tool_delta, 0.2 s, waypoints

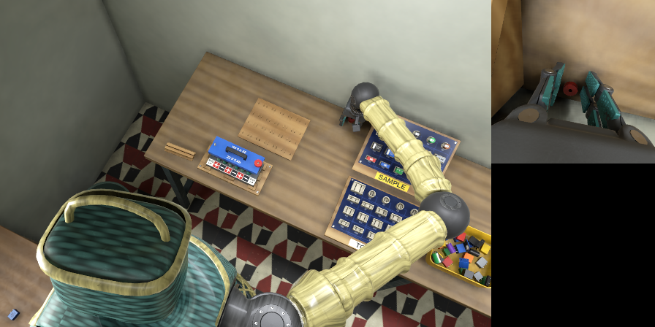R 402 1447 705, 5 99 9, -90 0 43, 40. Base. Camera 2269, 1 94 35, 100 -1 0

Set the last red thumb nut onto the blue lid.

R501500500500500500461 B500500500
